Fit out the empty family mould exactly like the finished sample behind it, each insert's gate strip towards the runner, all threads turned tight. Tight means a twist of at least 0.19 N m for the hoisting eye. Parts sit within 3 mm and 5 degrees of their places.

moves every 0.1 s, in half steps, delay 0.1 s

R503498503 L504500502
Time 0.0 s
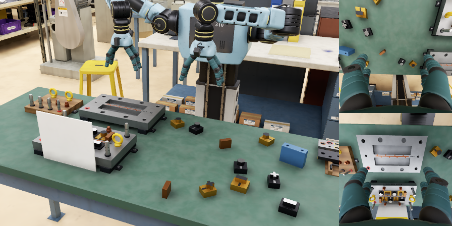C527 R452619596501600500594500465112t519434631i519566631m481566631r481434631e435554670 L527608531500600500406500535112t519566631i519434631m481434631r481566631e599565553

R500498503
R495496507500502503500
R483492514e503500513
R468488524499504506500e506500526 L501498502
R454484535499506508500e507504540
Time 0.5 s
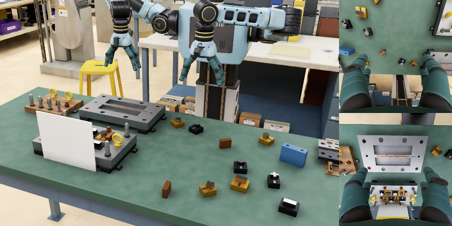C527 R451619597500600500593500464112t519434631i519566631m481566631r481434631e435554671 L527609531500600500406500535112t519566631i519434631m481434631r481566631e599565553

R444482546499508508500e508510550
R438482554499508508500e509518558
R437486562501508507500e510526562
R440490565501506504500e509534565
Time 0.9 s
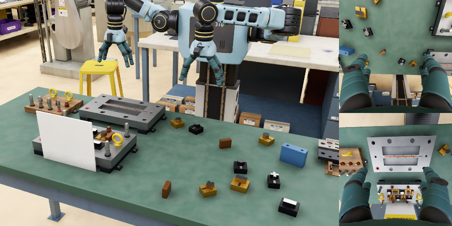C527 R441616604496600499592503460112t519434631i519566631m481566631r481434631e436557682 L526608531500600500406500535112t519566631i519434631m481434631r481566631e599565553

R448496566e507544559
R458502563502502499500e503554554
R468508555503498497500e499558543
R477512548502496496500e497562534
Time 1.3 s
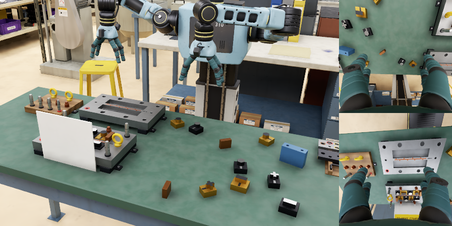C527 R433616613496600499591503458112t519434631i519566631m481566631r481434631e437562690 L526608531500600500406500535112t519566631i519434631m481434631r481566631e599565553

R485514538502494496500e495562525
R493514529502492496500e494556518
R497514521503492497500e492546506
R501510514503492497500e493536504
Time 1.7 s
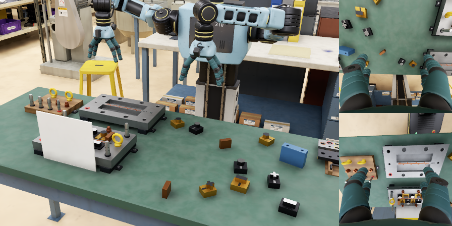C527 R430618619499600499592501461112t519434631i519566631m481566631r481434631e438571696 L526608531500600500406500535112t519566631i519434631m481434631r481566631e599565553

R502508509e493526498
hold
hold
hold
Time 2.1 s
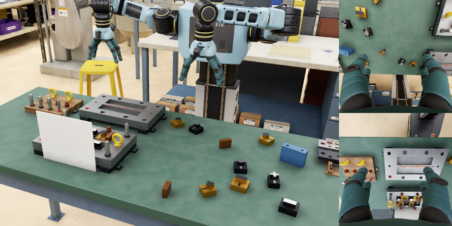C527 R429620621500600500593500464112t519434631i519566631m481566631r481434631e437576697 L526608531500600500406500535112t519566631i519434631m481434631r481566631e599565553

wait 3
R504496502
R505496503
hold
hold
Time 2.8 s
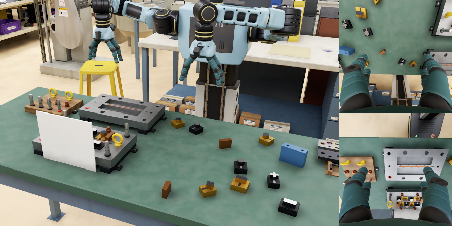C527 R430619621500600500593500464112t519434631i519566631m481566631r481434631e437576697 L526608531500600500406500535112t519566631i519434631m481434631r481566631e599565553

hold
R504506502 L513500500500492500500t500498500i500502500m500502500r500497500
R504514502 L522500498500480500500t500488500i500512500m500512500r500488500
R504530502 L537500495500456500500t500488500i500512500m500512500r500488500
R504542502 L548498492500432500500t500489500i500511500m500511500r500489500
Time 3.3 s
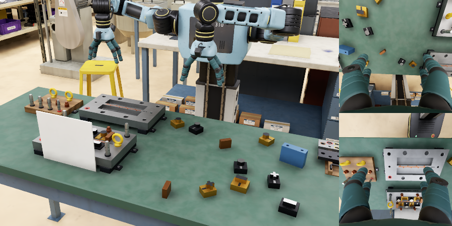C527 R430620621500600500593500464112t519434631i519566631m481566631r481434631e437576697 L528609530500600500405500532109t519562631i519437631m481437631r481563631e600565553

R504544502 L556498490500410500500t500489500i500511500m500511500r500489500
R503538503 L561498489500396500500t500489500i500511500m500511500r500489500
R503524503 L559498490500388500500t500489500i500511500m500511500r500489500
L558500491500384500500t500491500i500511500m500511500r500490500
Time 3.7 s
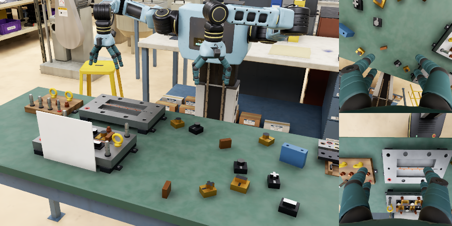C527 R430627621500600500593500464112t519434631i519566631m481566631r481434631e438575698 L535608529500600500401500489079t519547631i519451632m481451632r481548631e607565553

L555500491500382500500i500509500m500509500r500491500e545488510
L554498490500382500500i500503500m500503500r500497500
L554498490500382500500t500493499i500510499m500510499r500490499
L552500491500382500500t500499500i500501500m500501500r500499500
